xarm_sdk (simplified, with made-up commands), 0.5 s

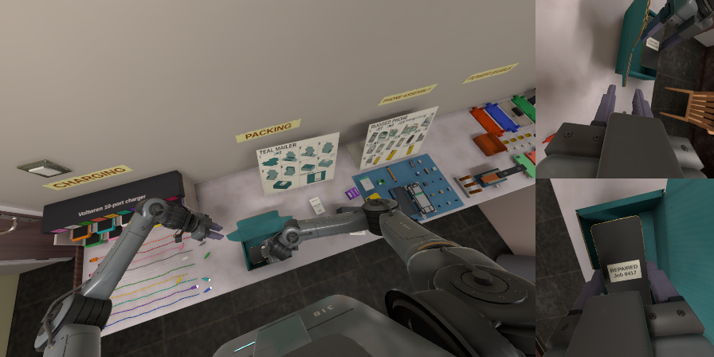R 200 -12 949, 1 24 -97, 100 -7 0, 72. L 341 156 1049, -37 -48 -79, -92 6 39, 30. Base. Head -20 69. Camera 213 -19 1848, 34 -12 -93, -34 -94 0
right.set_servo_cartesian([200.0, -12.3, 948.7, -179.9, -14.1, 85.9])
right.set_gripper_position(647)
left.set_servo_cartesian([340.7, 155.8, 1049.3, 153.6, -27.5, -80.8])
left.set_gripper_position(271)
base.move(0.0, 0.0, 0.0)
head.move(-20.1, 68.8)

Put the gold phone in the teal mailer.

right.set_servo_cartesian([203.6, -12.9, 878.1, -180.2, -13.8, 86.5])
right.set_gripper_position(595)
left.set_servo_cartesian([340.8, 155.6, 1049.3, 153.6, -27.5, -80.8])
base.move(0.0, 0.1, 0.0)
